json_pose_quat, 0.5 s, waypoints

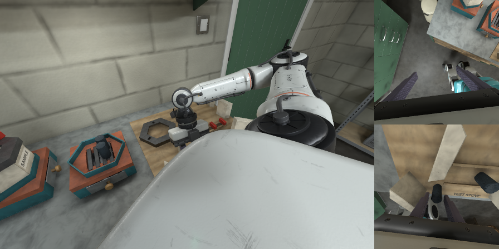R 216 -346 887, -33 23 -91, -58 -82 0, 48. L 347 310 1255, 0 0 -100, 0 -100 0, 128. Base. Head -62 41. Camera 109 -74 1351, 35 -66 -66, -88 -47 0
{"right": {"position": [0.216, -0.346, 0.887], "rotation": [0.063, -0.932, 0.296, 0.199], "gripper": 0.048}, "left": {"position": [0.347, 0.310, 1.255], "rotation": [0.000, 1.000, 0.000, 0.000], "gripper": 0.128}, "base": [0.000, 0.000, 0.000], "head": [-1.083, 0.721]}

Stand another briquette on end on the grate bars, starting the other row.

{"right": {"position": [0.216, -0.346, 0.884], "rotation": [0.063, -0.933, 0.295, 0.198], "gripper": 0.027}}
